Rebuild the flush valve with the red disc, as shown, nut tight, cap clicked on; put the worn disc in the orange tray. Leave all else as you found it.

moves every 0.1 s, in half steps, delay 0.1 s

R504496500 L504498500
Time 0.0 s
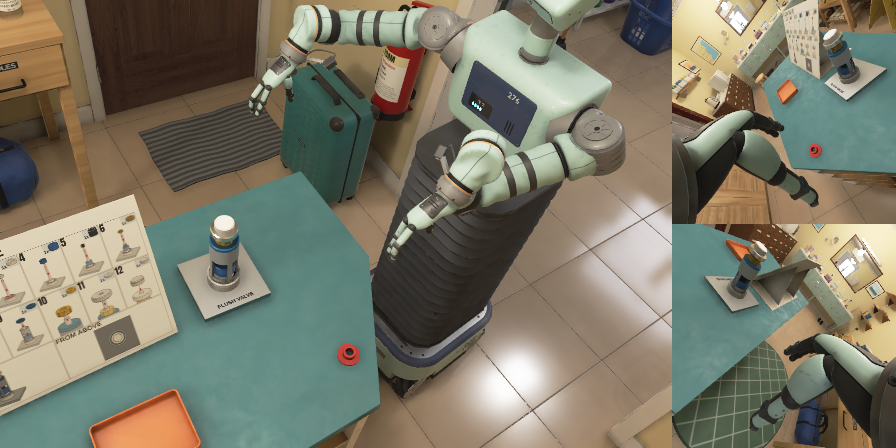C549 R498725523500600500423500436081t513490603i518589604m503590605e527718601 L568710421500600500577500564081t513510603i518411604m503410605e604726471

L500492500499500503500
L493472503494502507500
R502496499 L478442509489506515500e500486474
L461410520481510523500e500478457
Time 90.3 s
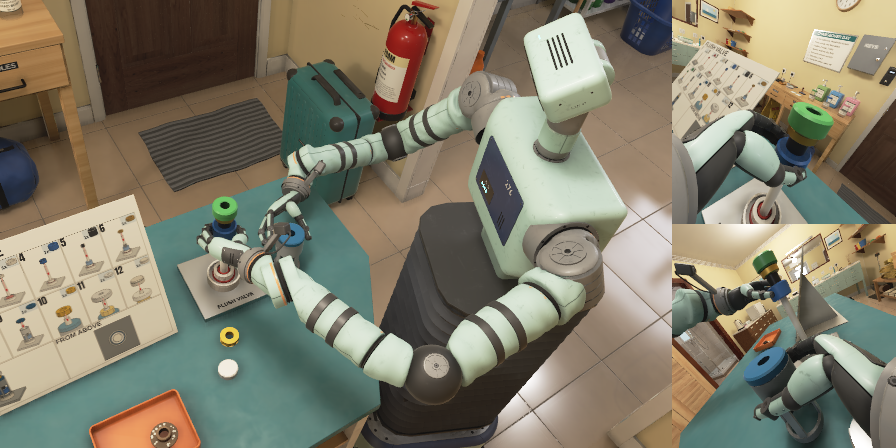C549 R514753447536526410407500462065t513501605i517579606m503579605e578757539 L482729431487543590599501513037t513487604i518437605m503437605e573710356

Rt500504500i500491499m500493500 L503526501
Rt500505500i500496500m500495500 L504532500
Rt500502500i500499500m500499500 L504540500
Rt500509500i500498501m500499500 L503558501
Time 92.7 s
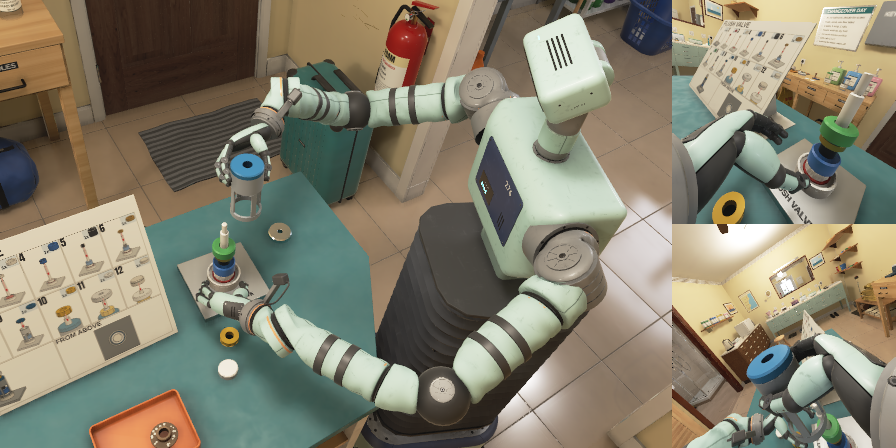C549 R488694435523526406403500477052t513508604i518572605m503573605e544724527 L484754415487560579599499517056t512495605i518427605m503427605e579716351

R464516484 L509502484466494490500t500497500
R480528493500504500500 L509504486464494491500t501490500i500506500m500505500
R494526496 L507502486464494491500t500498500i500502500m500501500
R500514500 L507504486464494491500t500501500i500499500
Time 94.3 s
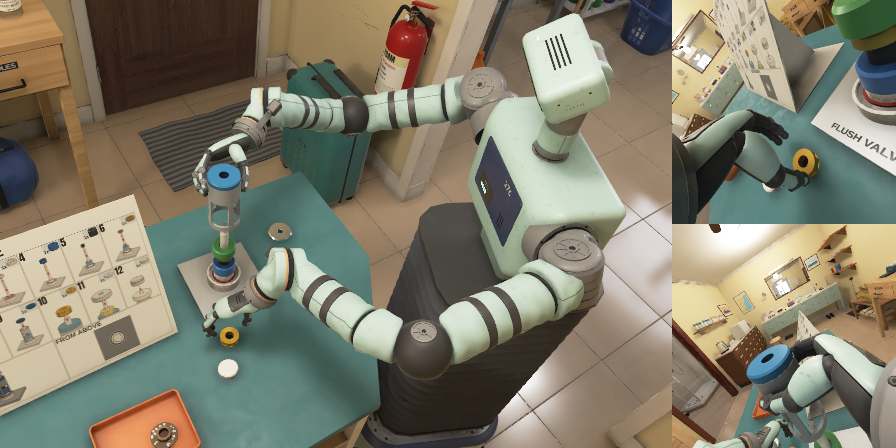C549 R482700433520526406402500479052t513508604i518572605m503573605e544725523 L489763400499600500594501534051t513493605i518429605m503428605e567700361

hold
R504508500501500502500 L503506501
R506520500501500504500 L504516499
R506538498 L504526499e499512507
R504556499 L502534499500500500500t500497500i500502500m500503500
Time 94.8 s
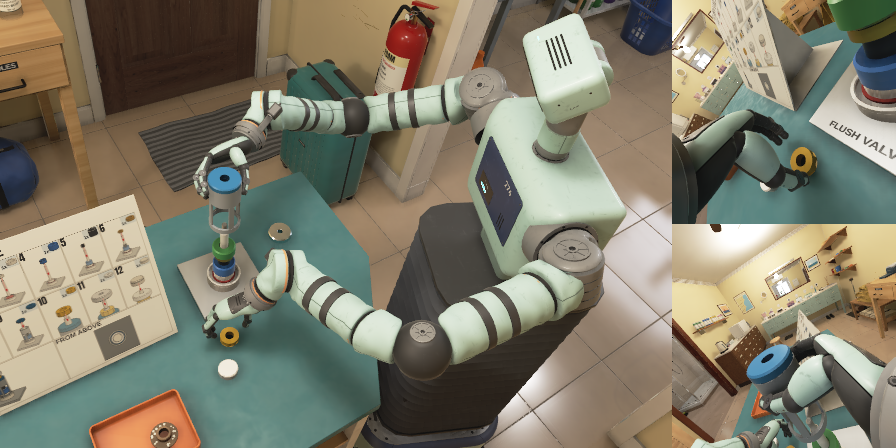C549 R482704432520527406402499479052t513508604i518572605m503573605e546728523 L489766400500600500594500534051t513493605i518429605m503428605e567702361

R503562501 L502528499t500492500i500508500m500509500
R501556502 L504518500t500488500i500512500m500512500
R503544501 L504508500t500496500i500505500m500505500
R503536501 Lt500495499i500503499m500502499
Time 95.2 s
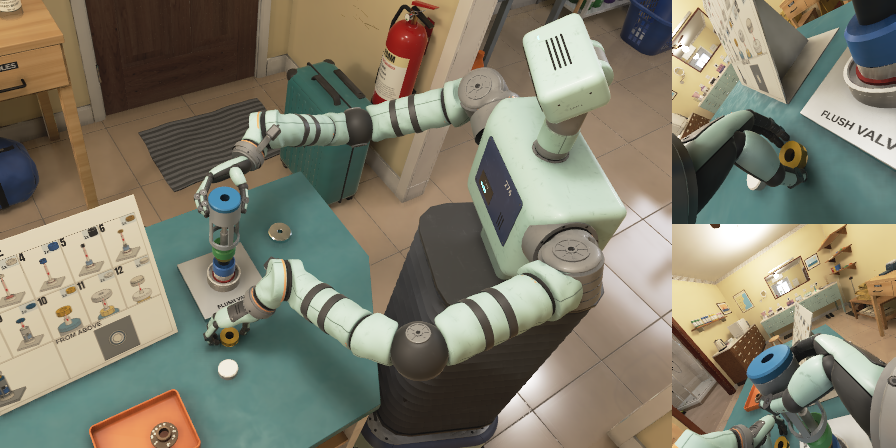C549 R482717432520527406402499479052t513508604i518572605m503573605e550735522 L489772400500600500594500534035t513485605i518437606m503437605e567705362

R503538501 Lt501489498i500506499m500503499
R504540500 L502496499t501488498i500507499m500504499
R504540500 Lt501491498i500506499
R502536499 Lt500491498i500507499m500504499
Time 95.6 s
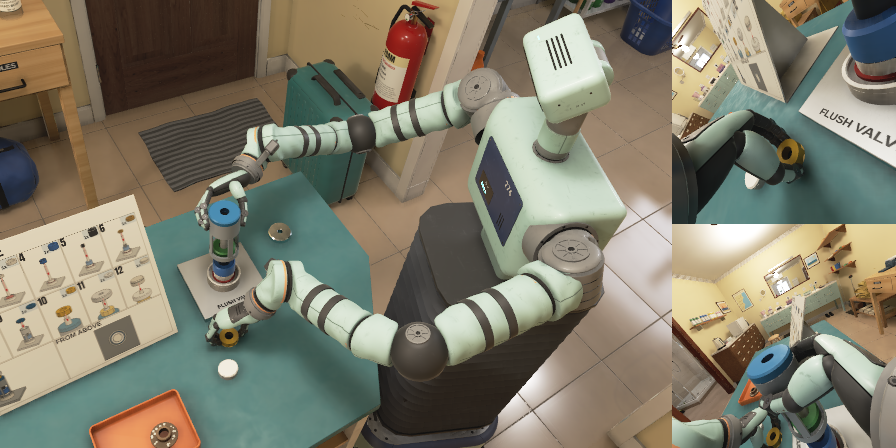C549 R482727432520527406402499479052t513508604i518572605m503573605e553739522 L489772400500600500594500534031t513482604i518438605m503438605e567705362

R503534501
R503532501 L503494501t500489498i500508499m500505499
R503530501 L503482501t501489498
R503528501t500517498 L503462501t501488498
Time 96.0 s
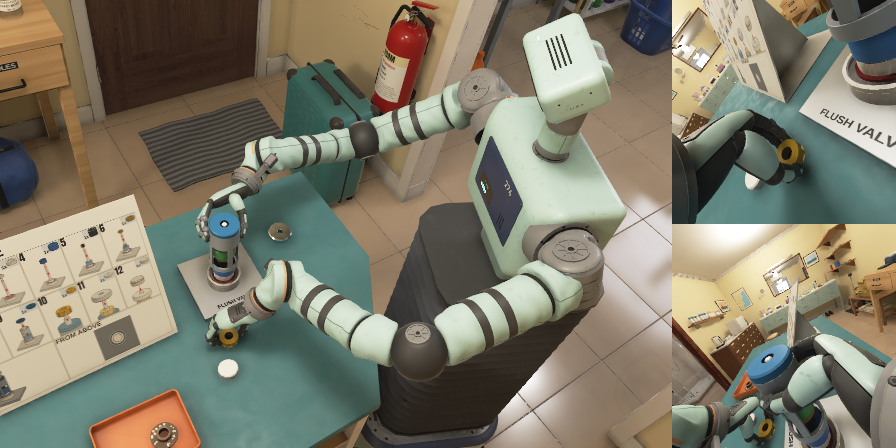C549 R482735432520527406402499479052t513508604i518572605m503573605e555742520 L489772400500600500594500534030t512482604i518439605m503439605e567704362

R503530501 L502436506500504500500i499508498m501505499
R504528500 L501412513500510500500t501487497
R504524500 L497400520500514500500t502486497i499509498m501506499
R503520501 L496396527499516498500t502484496i499509498e494444507
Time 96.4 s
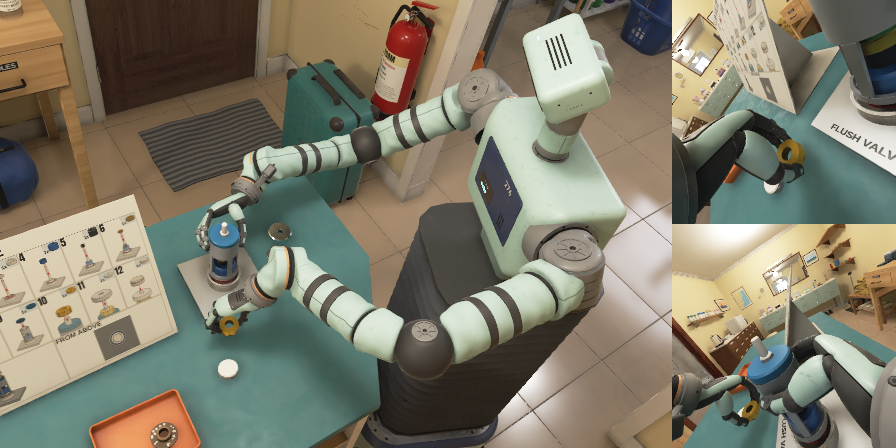C549 R482742432520527406402499479052t512508604i518572605m503573605e557745519 L488757401499600500596501529030t512482604i518440605m504439605e567695360

L495398536499516498500i499510498m500506498
R503500501 L495402543500516500500
L491404549500516500500
L490408556500516500500
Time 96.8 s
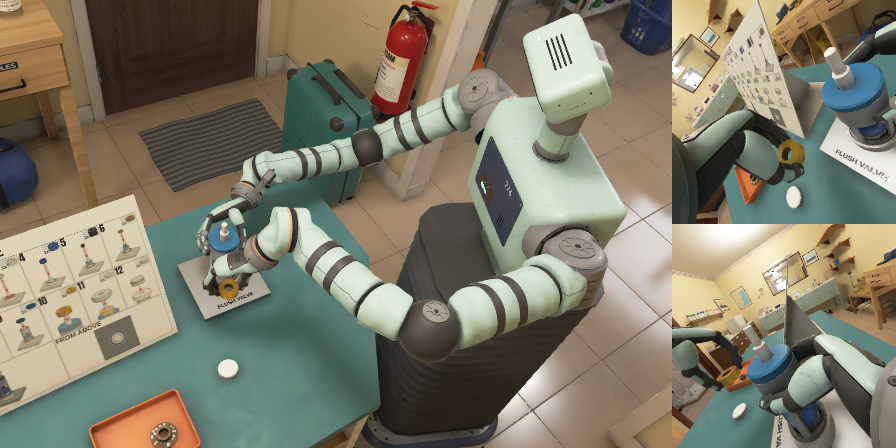C549 R482744432520527406402499479052t513508604i518572605m503573605e557745519 L487735410500600500599500517030t513482604i518440605m503439605e565684364

L489416565500518500500
L488428572500518500500
L488452572500514500500
L490478566501510502500
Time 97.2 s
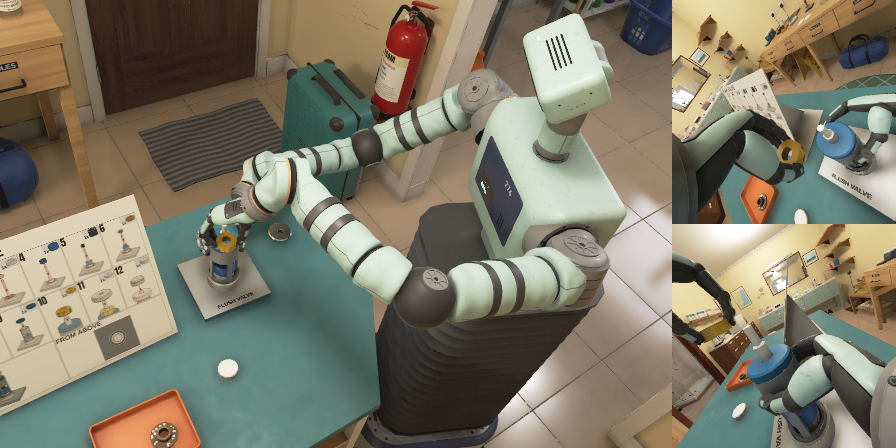C549 R482744432520527406402499479052t513508604i518572605m503573605e557745519 L484718424500600500600500504030t513482604i517440605m503439605e561678376

L494502545501506502500
L498516522
L501512508
hold
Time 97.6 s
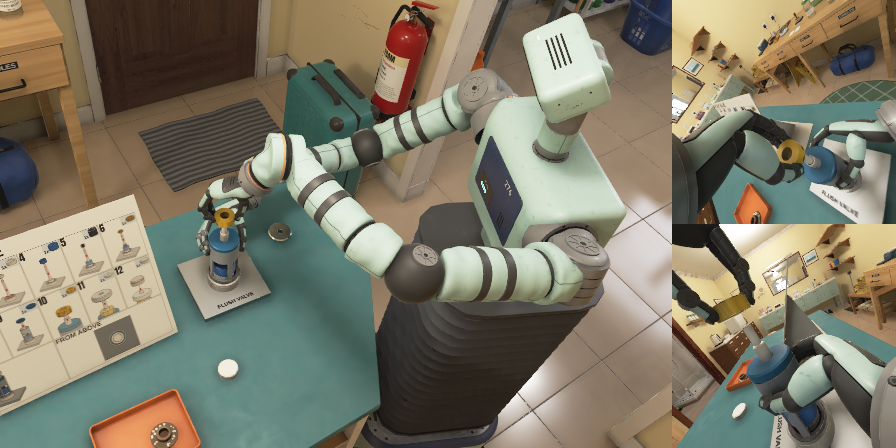C549 R482745433520527406402499479052t513508604i518572605m503573605e557745519 L482720433500600500600500500030t513482604i517440605m503439605e560680381

hold
hold
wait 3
L503498497
hold
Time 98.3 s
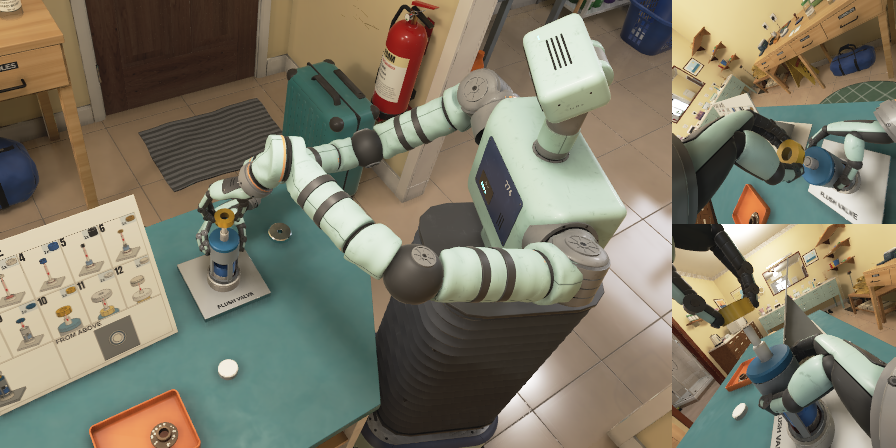C549 R482745433520527406402499479052t513508604i518572605m503573605e557745519 L482720433500600500600500501030t513482604i517440605m503439605e560680381

hold
hold
L503506503t502474491i500517495m500510497
Rt499517498i499489500m501493500 L501516504t504461482i499526490m500514495
L501526502t504460481i499527489m501515494
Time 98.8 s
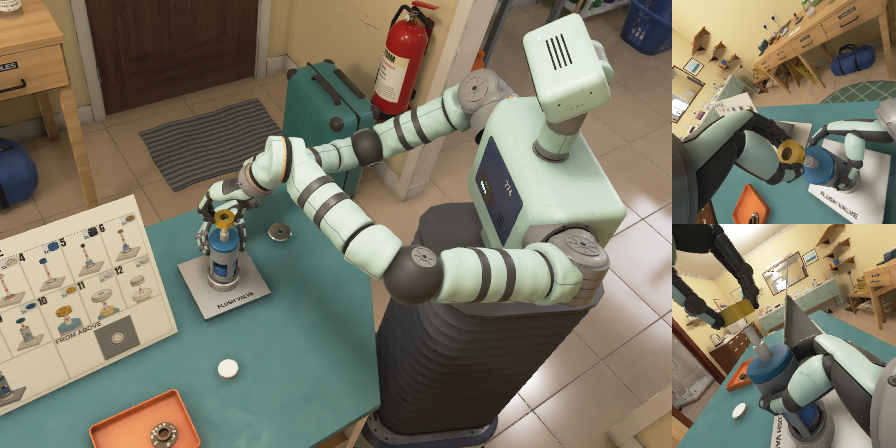C549 R482745433520527406402499479052t513508604i518572605m503573605e557745519 L482721433500600500600500501029t513481604i518440605m503440605e559681381

L502532499t505460481i499528489m501517494
L504526499
L504518499
L502514499t505460480i495524490
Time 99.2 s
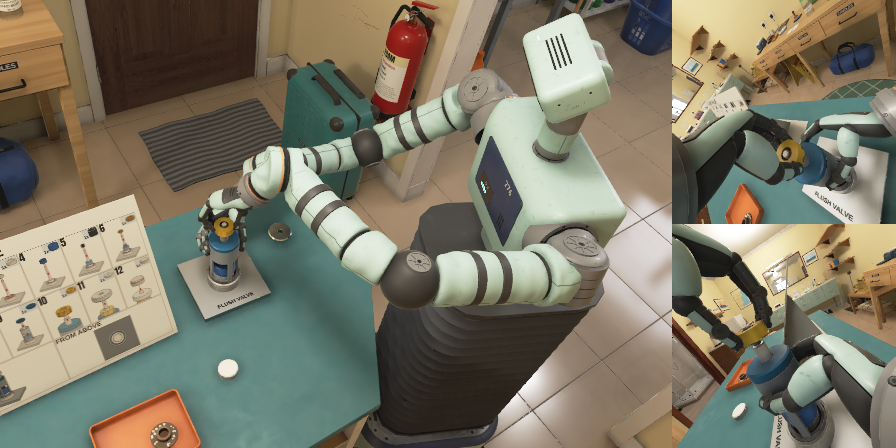C549 R482745433520527406402499479052t513508604i518572605m504573606e557745519 L482728433500600500600500500026t511480604i524444605m503440605e559684380

L502512499t505468487i493517493m501513495
L502512499t503488498i497504499m500505499
L501514497t502501500i500497501m499500500e501502502
L501506497t502501500i502498500m500499500e501500502
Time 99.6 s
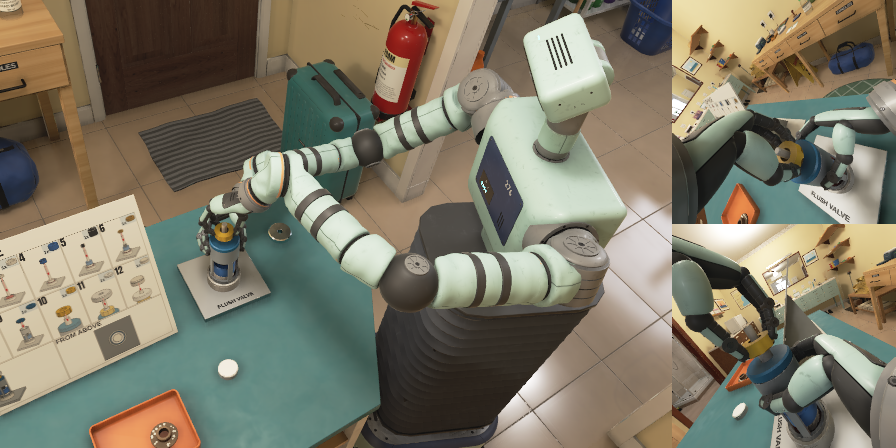C549 R482744433520527406402499479052t513508604i518572605m504573606e557745519 L482731433500600500600500500027t510481604i522444605m503439606e559685381

Lt501501500i501498500m500498500
Lt500501500i500497500m500497500
L501498497t501505499i500494500m500495499
L492502497t501510499i498488500m500490499
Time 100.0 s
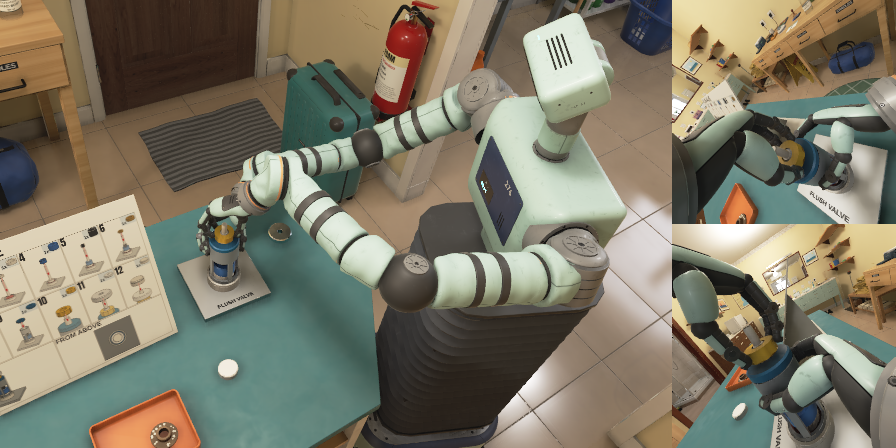C549 R482744433520527406402499479052t513508604i518572605m504573606e557745519 L482732433500600500600500501033t511484605i524441605m503436606e559685381

L482504492t502512500i496488501m500491500
L479502478t501510500i496492500m501495500
L476498467t501506500i496496500
L466496475t499500500i497499500
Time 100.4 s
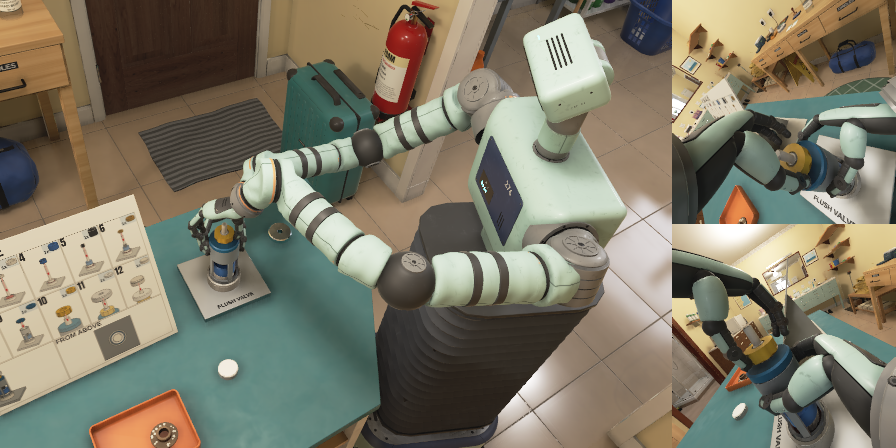C549 R482744433520527406402499479052t513508604i518572605m504573606e557745519 L478733430500600500600500501057t513499604i521429605m503428605e559687382

L461496494t500498500
L464498518t501495500
L476498537t503493500
L500496549t506494501
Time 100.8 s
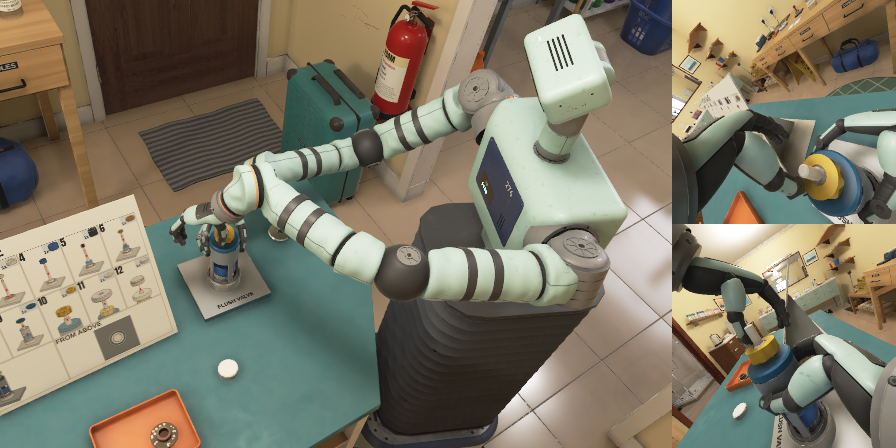C549 R482745432520527406402499479052t513508604i518572606m504573606e557745519 L469733429500600500600500500057t506498603i518428606m504428605e557689393

L523496551t510496501
L540498536t512504501
L550500512t510511501
L546498482t504513501
